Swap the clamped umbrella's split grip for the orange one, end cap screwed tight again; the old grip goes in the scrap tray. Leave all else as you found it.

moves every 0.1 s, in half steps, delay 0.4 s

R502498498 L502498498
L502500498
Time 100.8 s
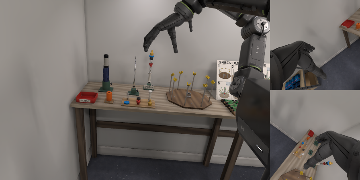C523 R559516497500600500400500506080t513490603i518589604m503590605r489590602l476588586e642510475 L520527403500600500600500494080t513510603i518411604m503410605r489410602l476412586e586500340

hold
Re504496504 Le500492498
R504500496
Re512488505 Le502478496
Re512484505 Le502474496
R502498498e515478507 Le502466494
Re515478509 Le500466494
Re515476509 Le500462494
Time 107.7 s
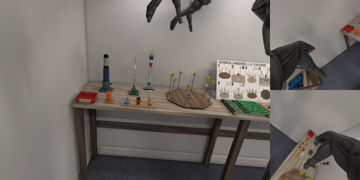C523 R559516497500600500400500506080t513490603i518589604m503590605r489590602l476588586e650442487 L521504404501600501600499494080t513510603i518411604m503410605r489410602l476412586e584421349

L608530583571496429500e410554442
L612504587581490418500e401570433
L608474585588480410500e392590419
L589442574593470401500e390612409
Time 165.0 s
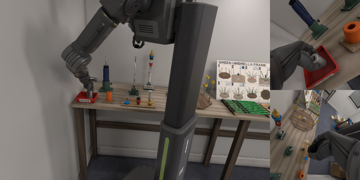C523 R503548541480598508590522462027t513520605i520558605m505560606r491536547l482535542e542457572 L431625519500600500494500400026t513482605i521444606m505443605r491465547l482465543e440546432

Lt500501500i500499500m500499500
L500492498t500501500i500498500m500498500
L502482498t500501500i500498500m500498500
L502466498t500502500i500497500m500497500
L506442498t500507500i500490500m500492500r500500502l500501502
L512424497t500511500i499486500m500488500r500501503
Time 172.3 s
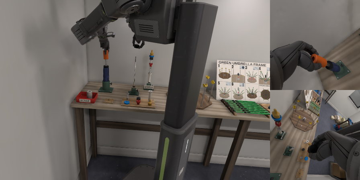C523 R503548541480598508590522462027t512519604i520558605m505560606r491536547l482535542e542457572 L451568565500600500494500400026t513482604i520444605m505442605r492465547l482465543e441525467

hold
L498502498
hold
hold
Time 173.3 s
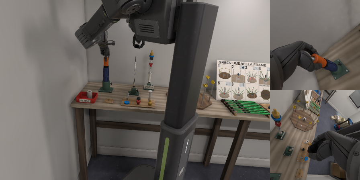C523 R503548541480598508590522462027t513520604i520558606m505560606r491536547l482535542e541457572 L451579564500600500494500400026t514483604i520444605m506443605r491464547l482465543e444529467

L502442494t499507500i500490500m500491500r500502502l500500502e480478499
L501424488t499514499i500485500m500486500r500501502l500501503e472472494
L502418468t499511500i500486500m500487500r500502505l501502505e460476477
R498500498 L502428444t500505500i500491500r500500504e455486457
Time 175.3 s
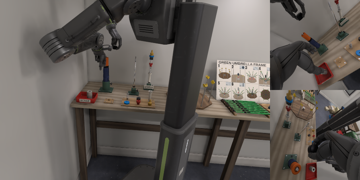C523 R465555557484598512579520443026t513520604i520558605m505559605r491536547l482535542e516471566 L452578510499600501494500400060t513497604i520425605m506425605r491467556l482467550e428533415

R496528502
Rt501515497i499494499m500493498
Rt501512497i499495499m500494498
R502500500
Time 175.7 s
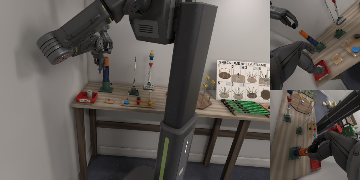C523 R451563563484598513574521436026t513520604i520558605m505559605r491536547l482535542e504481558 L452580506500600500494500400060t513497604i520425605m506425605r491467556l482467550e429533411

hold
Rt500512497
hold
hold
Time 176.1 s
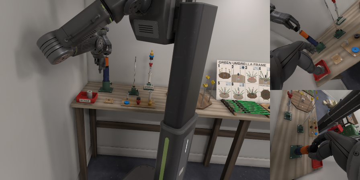C523 R450566563483598514574522436026t513520605i520558605m505559605r491536547l482535542e502484557 L452580506500600500494500400060t513497604i520425605m506425605r491467556l482467550e429533411

hold
R506498500 L504498500
R508498501
hold
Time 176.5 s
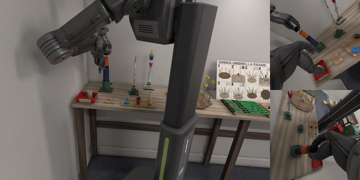C523 R450566563483598514574522437027t513520604i520558605m505560605r491536547l482535542e502484557 L452580506500600500494500400060t513497604i520425605m506425605r491467556l482467550e429533411

R504498500
hold
R502498498 L502500500
hold
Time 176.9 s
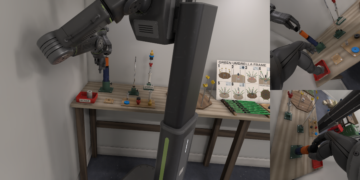C523 R451566564483598514574522437027t513520604i520558605m506560605r491536547l482535542e503484558 L452580506500600500494500400060t513497604i520425605m506425605r491467556l482467550e429533411

R504502498500500498500
R504508500
R504514500498500496500e485520487
R504518500e483518483 Le500500502
R504518500498502498500e483514483
R502516498498504500500e489516491
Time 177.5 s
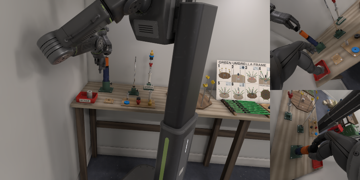C523 R451566564483598514574522437027t513520604i520558605m506560605r491536547l482535542e503484558 L452580506500600500494500400060t513497604i520425605m506425605r491467556l482467550e429533412

R502510498498512500500e498520498 Le500502502
R502506498500520500500e509524507
R502502498500536500500
R502502498498556498500t501515497i499493499m499493498e524530522
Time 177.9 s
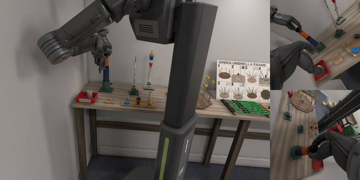C523 R451569564485598513574520436027t513520604i520558605m506560605r491536547l482535542e501486556 L452580506500600500494500400060t513497604i520425605m506425605r491467556l482467550e429533412

R500502498496584498500t501517496i499493498m499492498
R500502500494614498500t501518495i499492498
R498502500494636498500e572520555
R498500500496648500500e589516564
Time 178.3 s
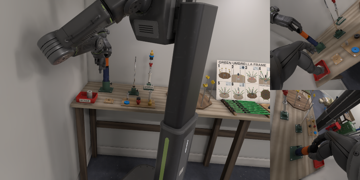C523 R451571564487598514568519429027t513519604i520558605m506559605r491536547l482535542e502489557 L453580506500600500494500400060t513497604i520425605m506425605r491467556l482467550e429534412

R496500500500652502500
R496500502502652502500
R496500502504652500500e565464536
R498500504502650500500e546458523
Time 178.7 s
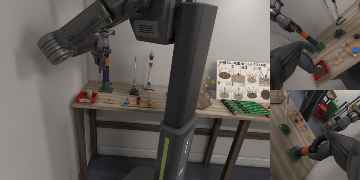C523 R451571564497599516519517403026t513519604i520558605m505559605r491536547l482535542e509491563 L452580506500600500494500400060t513497604i520425605m506425605r491467556l482467550e429534412

R498500504502640500500
R498500504500624502500
R500500504500610500500e449404461
R502498504500602498500t499517495e449426461
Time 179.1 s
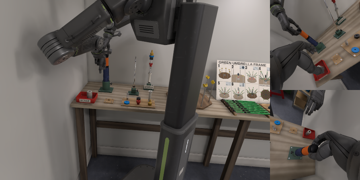C523 R451571564511598514439518423026t513520604i520558605m505560605r491536547l482535542e523489572 L453580506500600500494500400060t513497604i520425605m506425605r491467556l482467550e429534412

R502498504500604496500e475468480
R502498504500608496500e507522508 L502498500
R504498504500620498500t499515496i499494498m501493498e526564524
R506498506500632498500t499512497i499496499m501495499e522586523
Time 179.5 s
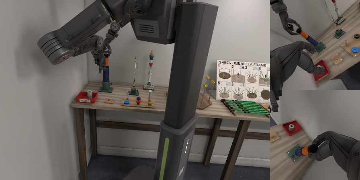C523 R450571564518598503403518486026t514519604i520558605m505559605r491536547l482535542e522477571 L453580506500600500494500400060t513497604i520425605m506425605r491467556l482467550e429533412

R509496507500644500500t500514497i499495499m500494499
R508496505498650500500t500516496i499493499m500492498e467548486
R508496503498652500500t500518495i499492498e444520470
R510498501498652498500t500519495e431504459
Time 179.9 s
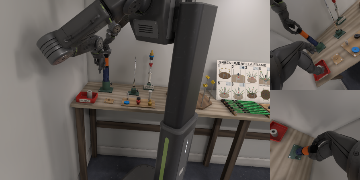C523 R450571564519598491413521544027t512519604i520558605m505559605r491536547l482535542e521476570 L452580506500600500494500400060t513497604i520425605m506425605r491467556l482467550e429534412

R510498499500652498500e426488449
R510496497500652498500e424484443
R510494495500650500500e436496450
R508490495500650500500e453508459
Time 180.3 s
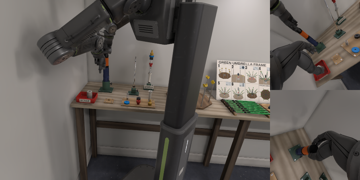C523 R450571564505598479474521594027t513518605i520557605m506559605r491536547l482535542e519485570 L452580506500600500494500400060t513497604i520425605m506425605r491467556l482467550e429534412

R508490495500620502500e466508470
R506490496500574502500
hold
hold
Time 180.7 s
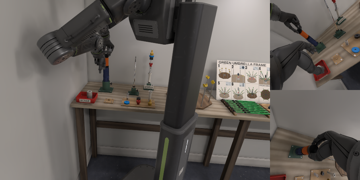C523 R451571564488598483556521580027t512518605i520557604m506559605r491536547l482535542e507483562 L452580506500600500494500400060t513497604i520425605m506425605r491467556l482467550e429534412

hold
Rt502517496i498494499
R504496498498496500500t501508498i499497499m499496499
R504498498498494500500t500499500i500499500m500499500
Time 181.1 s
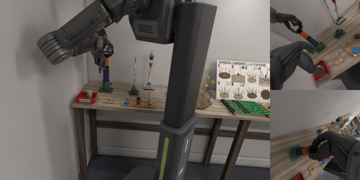C523 R451571564480598492589521540027t512519605i521557604m506560605r491536547l482535542e503484558 L452580507500600500494500400060t513497604i520425605m506425605r491467556l482467550e429534412

R504498498498490502500i500501500m500501500
R504498500500480502500t499499500i500501500m501502500
R502500500500440502500t499499500i500502500m500503500
R500500502500396500500t500497500i500503500m500503500e515474511
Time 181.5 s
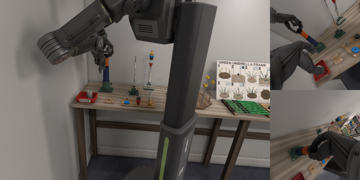C523 R451570564481598492589521540027t512519605i520558605m506560605r491536547l482535542e503484558 L452580507500600500494500400060t513497604i520425605m506425605r491467556l482467550e429534411

R498500502500362500500t500496500i500505500m500503500r500498502l500499501
R500500502500350500500t501497499r500498505l500498504
R500498500500346500500t501499500m499501500r500498505l500499503e559502548
R500498498500344500500r500500503l501499505e578530561
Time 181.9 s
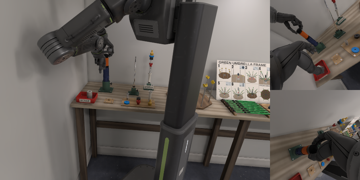C523 R451570564481598489583522551032t512516605i520560605m506562606r491536547l482535542e503483558 L453580506500600500494500400060t513497604i520425605m506425605r491467556l482467550e429534412

R498498498500344500500t500501500r500500502e586546562
R498498500500344502500
R498498498500346502500r500500502l500499502
R500498496500346502500l500500501e556518528
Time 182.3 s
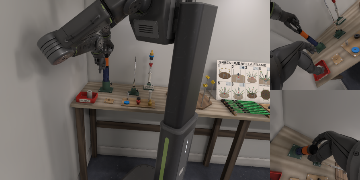C523 R451571564496598479519522596039t512513604i520565605m506565606r491534551l481534545e509479563 L452580506500600500494500400060t513497604i520425605m506425605r491467556l482467550e429534412

R500498494500350502500r500500502l500500501
R500498496500354502500
R500498498498358502500
R502498498498360502500
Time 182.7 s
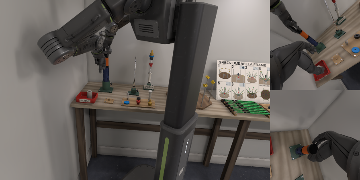C523 R451571564515597483437522574038t513514604i520565605m505565606r491534553l482533549e522484572 L453580507500600500494500400060t513497604i520425605m506425605r491467556l482467550e429533412

R502500496498356502500
R504500494498350502500
R504500494498346500500e456552475
R506498494498344500500e436534466
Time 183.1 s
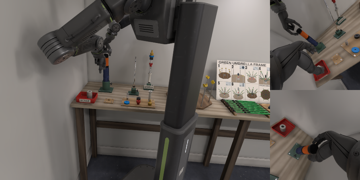C523 R451570564523597501403523501038t513514604i520565605m505565606r491534555l482533550e528487574 L453580506500600500494500400060t513497604i520425605m506425605r491467556l482467550e429533412

R506498494498342500500
R506498496498342500500e416496450
R506498496500342500500e404472442
R506496500502344500500e403448436
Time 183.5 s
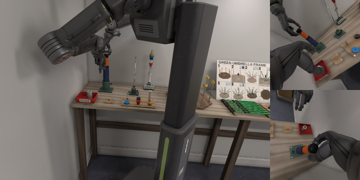C523 R451571564515597517434523428038t513514604i520565605m505565606r491534555l482533550e527496573 L453580507500600500494500400060t513497604i520425605m506425605r491467556l482467550e429533412

R506494502502344500500e409436430
R506494506502344500500e421440433
R505494508502374500500
R504496506502422500500
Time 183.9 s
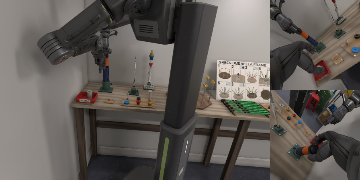C523 R451571563496598521516521404038t513514604i520565605m505565606r491534555l482533550e514497566 L452580507500600500494500400060t513497604i520425605m506425605r491467556l482467550e429534412

hold
hold
hold
hold
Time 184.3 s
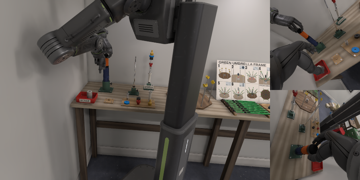C523 R451571563481598510583522449038t513514604i520565605m505565606r491534555l482533550e502487557 L452580506500600500494500400060t513497604i520425605m506425605r491467556l482467550e429533412

R504498500502504500500t500503500i499497501m500496500
R504498500502506500500t500505500i499496501m500494500
R504498500500508500500i500495500
R502498500500508500500t500504500i500493500m500494500
